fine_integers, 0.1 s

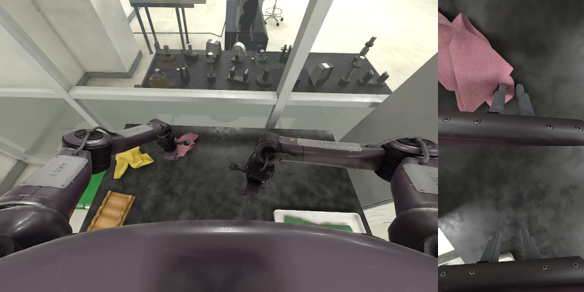R 335 -129 947, 0 0 -100, 94 -34 0, 32. L 562 239 815, 12 1 -99, -99 -5 -12, 16. Base. Head 0 58. Camera 125 0 1622, 53 0 -85, 0 -100 0
33537,-12897,94720,-25695,-18059,9,3213,56207,23946,81450,-22146,20985,-1206,1592,0,0,0,4,10106

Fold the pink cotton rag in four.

33537,-12881,94724,-25704,-18063,8,3213,56620,24040,81332,-22013,20856,-1477,995,9,0,-1,8,10107
